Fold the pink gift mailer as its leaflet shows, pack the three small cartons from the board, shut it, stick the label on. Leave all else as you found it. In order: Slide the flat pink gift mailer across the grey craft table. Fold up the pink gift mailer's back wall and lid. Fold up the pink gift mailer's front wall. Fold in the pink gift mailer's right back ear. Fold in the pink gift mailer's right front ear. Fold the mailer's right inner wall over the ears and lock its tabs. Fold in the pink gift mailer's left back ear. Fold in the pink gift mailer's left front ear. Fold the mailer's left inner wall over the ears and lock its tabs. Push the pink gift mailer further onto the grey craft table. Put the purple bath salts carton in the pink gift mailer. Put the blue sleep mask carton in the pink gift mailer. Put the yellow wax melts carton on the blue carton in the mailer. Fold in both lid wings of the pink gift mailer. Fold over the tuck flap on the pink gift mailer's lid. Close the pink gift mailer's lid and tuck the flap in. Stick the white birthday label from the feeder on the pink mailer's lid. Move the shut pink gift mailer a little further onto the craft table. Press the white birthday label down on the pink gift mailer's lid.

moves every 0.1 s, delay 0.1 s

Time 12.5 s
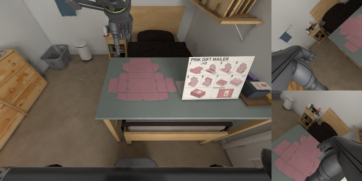C552 R486543337500600500500500600080t513490603i518589604m503590605r489590602l476588586e556489284 L400530309500600500500500400081t513510603i518411604m503410605r489410602l476412586e387507215 E500552

L483527516500499498500e481523515
L480539522500499497500e477530521
L479551528e473540526
L481563534500500498500e472548532
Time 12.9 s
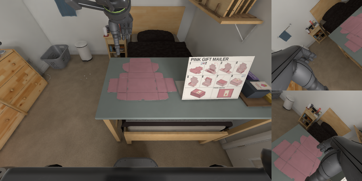C552 R485543337500600500500500600080t513490603i518589604m503590605r489590602l476588586e556489284 L395537313502600500501500400081t513510603i518411604m503410605r489410602l476412586e382513219 E500552

L487574540500501498500e473556539
L496584545501503499500e477563545
L507590550502504500500e482572550
L518591555503506500500
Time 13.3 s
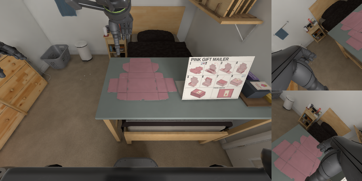C552 R486543337500600500500500600080t513490603i518589604m503590605r489590602l476588586e556489283 L390564328506600499499499400081t513510603i518411604m503410605r489410602l476412586e372536234 E500552

L528589559505506500500
L538586561507507501500
L547582561509506501500
L556579558509505501500e535585553
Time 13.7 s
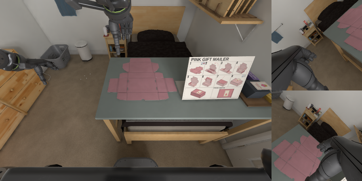C552 R486543337500600500500500600080t513490603i518589604m503590605r489590602l476588586e556488283 L397589344506600503493503400081t513510603i518411604m503410605r489410602l476412586e372556248 E500552

L566577554509505500500e546583549
L576575547508505500500e557580544
L584570540508505501500e565574538
L591564531507505501500e571567531
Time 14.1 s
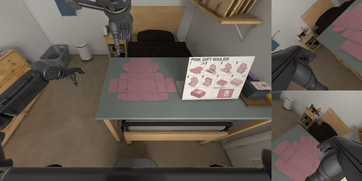C552 R486543336500600500500500600080t513490603i518589604m503590605r489590602l476588586e556488283 L416615363507599511487512402081t513510603i518411604m503410605r489410602l476412586e385583265 E500552

L595557523506505501500e574559525
L597548515506505501500e576550519
L595539509505505501500e574540513
L590530504505505501500e570532509
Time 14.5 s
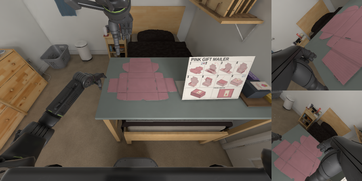C552 R485543336500600500500500600080t513490603i518589604m503590605r489590602l476588586e556488283 L445635373507598517481518403081t513510603i518411604m503410605r489410602l476412586e407603274 E500552

L582522500504504501500e564524506
L572516497504504501500e556518503
L560510496503504501500e547512501
L547506496503503501500
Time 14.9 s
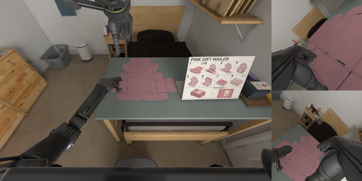C552 R485543336500600500500500600080t513490603i518589604m503590605r489590602l476588586e555488283 L475644374507597521476522406081t513510603i518411604m503410605r489410602l476412586e432613277 E500552

L533503496
L519502497501501500500
hold
hold
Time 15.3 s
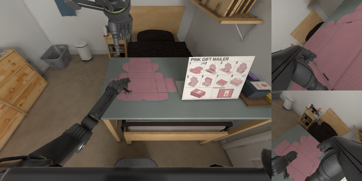C552 R485543336500600500500500600080t513490603i518589604m503590605r489590602l476588586e555488283 L485645373506597523474524407081t513510603i518411604m503410605r489410602l476412586e438614277 E500552

hold
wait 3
L500498498
hold
hold
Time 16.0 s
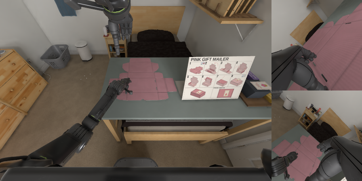C552 R485543336500600500500500600080t513490603i518589604m503590605r489590602l476588586e555488283 L486645373507597523473524407081t513510603i518411604m503410605r489410602l476412586e438614277 E500552

hold
hold
R499500498499500501500
R493504496497500505500
R483509491493500511500
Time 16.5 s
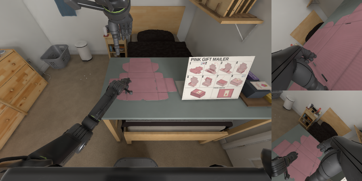C552 R485543336499600499500501600080t513490603i518589604m503590605r489590602l476588586e555489283 L486645373507597523473524407081t513510603i518411604m503410605r489410602l476412586e438615277 E500552

R470514485487501520500
R457517478480503529500
R446516471471506538500
R438508464462510547500
